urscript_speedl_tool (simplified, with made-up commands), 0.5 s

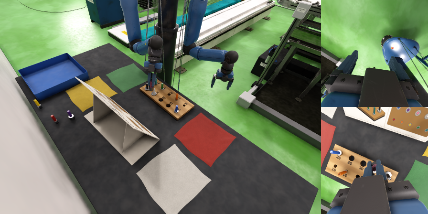R -32 650 753, -10 89 -44, -98 0 22, 14. L 426 754 863, 0 100 0, -98 0 20, 94. Base. Camera 786, 2 75 66, 100 -3 0

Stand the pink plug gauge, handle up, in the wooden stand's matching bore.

right: speedl(in_tool([0.014, -0.114, 0.011, 0.00, 0.00, -0.04]), a=5)
right: rq_move(254)
left: speedl(in_tool([0.000, 0.000, 0.000, 0.00, 0.00, 0.00]), a=5)
left: rq_move(0)
set_base([0.000, 0.000, 0.000])
